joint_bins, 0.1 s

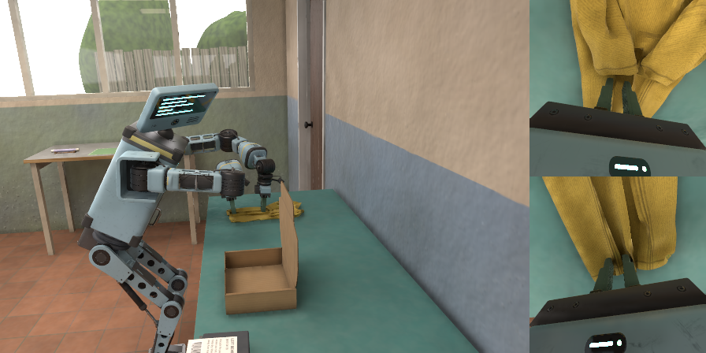R joints 114 8 -95 108 76 -87 98, 405 37 25, 12 1 -99, 4 -100 0, 18. L joints 126 12 -111 77 -75 75 -117, 546 47 25, -9 0 -100, 4 -100 0, 18. Torso joints 363. Base. Camera 392 -1762 693, 9 96 -27, 99 -10 -3

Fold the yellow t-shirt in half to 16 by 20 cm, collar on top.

129 130 130 130 130 127 128 50 129 127 129 127 129 130 128 50 128 128 128 128
